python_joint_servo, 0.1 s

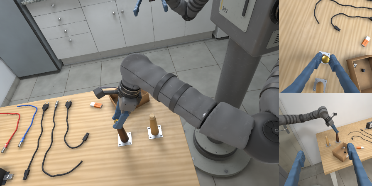R joints -3 35 35 135 -99 104 -64, 356 -239 313, 32 91 -25, 94 -34 -4, 124. L joints 72 41 -74 103 -153 98 24, 627 179 141, 43 -4 -90, -10 -100 0, 21. Camera 562 579 699, -6 -67 -74, -96 25 -15
right.servo_j([-0.044, 0.618, 0.610, 2.351, -1.725, 1.814, -1.118])
right.gripper.move(0.124)
left.servo_j([1.257, 0.714, -1.290, 1.797, -2.674, 1.714, 0.421])
left.gripper.move(0.021)

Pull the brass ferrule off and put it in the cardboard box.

left.servo_j([1.314, 0.718, -1.297, 1.804, -2.640, 1.747, 0.407])
left.gripper.move(0.000)
